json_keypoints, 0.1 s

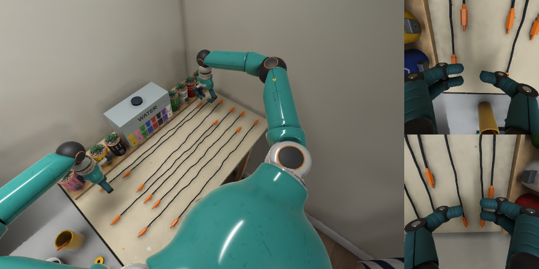R 609 -366 81, -2 0 -100, 98 20 -2, 25, tips 0 -22 129, 12 20 130, -12 20 130. L 487 227 79, -1 0 -100, -98 -20 1, 24, tips 0 21 129, 12 -20 131, -12 -20 131. Base. Camera 28 99 786, 47 -35 -81, -62 -79 -2
{"right": {"points": [611.0, -366.1, 200.7, 586.6, -370.8, 81.2, 630.8, -361.8, 80.3], "thumb": [0.0, -21.8, 129.2], "index": [11.5, 20.5, 130.5], "middle": [-11.5, 20.5, 130.5]}, "left": {"points": [487.8, 227.2, 198.6, 464.9, 222.6, 78.9, 508.4, 231.4, 78.4], "thumb": [0.0, 21.4, 129.3], "index": [11.5, -20.2, 130.6], "middle": [-11.5, -20.2, 130.6]}, "base": [0.0, 0.0, 0.000]}

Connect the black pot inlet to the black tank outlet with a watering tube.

{"right": {"points": [612.6, -366.0, 197.7, 575.9, -373.3, 78.4, 644.6, -359.2, 77.1], "thumb": [0.0, -35.5, 133.7], "index": [11.5, 37.2, 137.5], "middle": [-11.5, 37.2, 137.5]}, "left": {"points": [488.8, 228.4, 195.6, 453.1, 221.4, 76.0, 522.0, 235.2, 75.3], "thumb": [0.0, 35.6, 133.7], "index": [11.5, -36.9, 137.1], "middle": [-11.5, -36.9, 137.1]}}
